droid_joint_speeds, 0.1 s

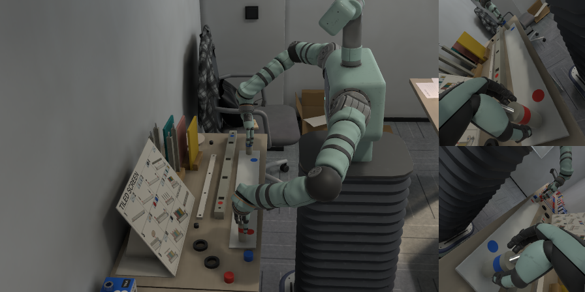R joints 39 74 -64 101 130 -58 -65, 360 -277 81, 0 0 -100, -8 100 0, 43, tips 12 11 104, 18 67 105, 3 67 105. L joints 30 80 -60 109 113 -39 -43, 355 294 77, -1 1 -100, -35 94 2, 44, tips 13 -11 105, 18 -67 106, 3 -67 105. Torso joints 331. Base. Camera 247 1645 1146, 11 -86 -49, -99 -10 -4

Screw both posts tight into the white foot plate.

[0.34, -0.29, -0.09, -0.37, 0.52, -1.30, -0.71, 0.46, 0.000, 0.000, 0.000, 0.000, 0.000, 0.000, 0.000, 0.000, 0.000, -0.55, 0.08, 0.47, 0.50, -2.56, 0.24, 3.32, 0.46, 0.000, 0.000, 0.000, 0.000, 0.000, 0.000, 0.000, 0.000, 0.000, -0.020, 0.000, 0.000, 0.00]
